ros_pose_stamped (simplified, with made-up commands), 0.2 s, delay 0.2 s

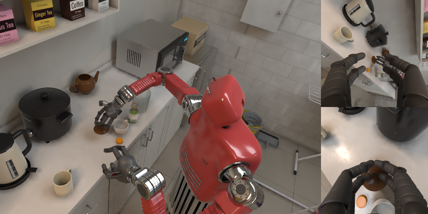R 474 -401 114, 59 3 -81, 5 -100 0, 0, tips 19 -7 145, 18 6 145, -18 15 146, -18 -17 147. L 473 -12 317, 41 -81 -42, -18 -52 84, 44, tips 18 30 147, 18 -30 147, -18 -30 147, -18 30 147. Camera 564 553 1080, -31 -70 -64, -95 28 16
right_pose: {position: {x: 0.4735, y: -0.4011, z: 0.1137}, orientation: {x: -0.951, y: -0.023, z: -0.309, w: 0.009}}
right_gripper: {position: 0.0000}
right_thumb: {thumb_x: 0.0187, thumb_y: -0.0075, thumb_z: 0.1453}
right_index: {index_x: 0.0184, index_y: 0.0061, index_z: 0.1454}
right_middle: {middle_x: -0.0184, middle_y: 0.0153, middle_z: 0.1465}
right_ring: {ring_x: -0.0184, ring_y: -0.0168, ring_z: 0.1466}
left_pose: {position: {x: 0.4734, y: -0.0124, z: 0.3173}, orientation: {x: 0.841, y: 0.027, z: 0.230, w: 0.489}}
left_gripper: {position: 0.0436}
left_thumb: {thumb_x: 0.0184, thumb_y: 0.0300, thumb_z: 0.1467}
left_index: {index_x: 0.0184, index_y: -0.0296, index_z: 0.1468}
left_middle: {middle_x: -0.0184, middle_y: -0.0296, middle_z: 0.1468}
left_ring: {ring_x: -0.0184, ring_y: 0.0295, ring_z: 0.1468}

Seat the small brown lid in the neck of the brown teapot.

right_pose: {position: {x: 0.4787, y: -0.4370, z: 0.1977}, orientation: {x: -0.945, y: 0.106, z: -0.307, w: -0.033}}
right_thumb: {thumb_x: 0.0187, thumb_y: -0.0060, thumb_z: 0.1446}
right_index: {index_x: 0.0184, index_y: 0.0031, index_z: 0.1444}
right_middle: {middle_x: -0.0184, middle_y: 0.0097, middle_z: 0.1444}
right_ring: {ring_x: -0.0184, ring_y: -0.0110, ring_z: 0.1445}
left_pose: {position: {x: 0.4733, y: -0.0122, z: 0.3173}, orientation: {x: 0.841, y: 0.027, z: 0.230, w: 0.489}}
left_gripper: {position: 0.0439}
left_thumb: {thumb_x: 0.0184, thumb_y: 0.0303, thumb_z: 0.1467}
left_index: {index_x: 0.0184, index_y: -0.0299, index_z: 0.1469}
left_middle: {middle_x: -0.0184, middle_y: -0.0299, middle_z: 0.1469}
left_ring: {ring_x: -0.0184, ring_y: 0.0299, ring_z: 0.1469}
